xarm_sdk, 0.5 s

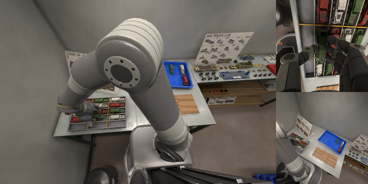R 273 426 95, 14 0 -99, 99 0 14, 21, tips 0 -23 175, 30 21 178, 0 21 178, -30 21 178. Base. Head -5 57. Camera 9 151 770, 54 -4 -84, -8 -100 0
arm.set_servo_cartesian([273.4, 425.5, 94.7, 172.0, 0.0, 90.3])
arm.set_gripper_position(117)
arm.move_thumb(0.0, -23.3, 175.3)
arm.move_index(30.3, 21.2, 177.8)
arm.move_middle(0.0, 21.0, 177.9)
arm.move_ring(-30.3, 20.6, 178.1)
base.move(0.0, 0.0, 0.0)
head.move(-4.6, 57.4)

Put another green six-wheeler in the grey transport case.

arm.set_servo_cartesian([273.1, 425.2, 55.8, 172.5, -0.4, 90.2])
arm.set_gripper_position(35)
arm.move_thumb(0.0, -4.5, 167.7)
arm.move_index(30.3, 10.4, 174.0)
arm.move_middle(0.0, 9.2, 173.4)
arm.move_ring(-30.3, 9.8, 174.2)
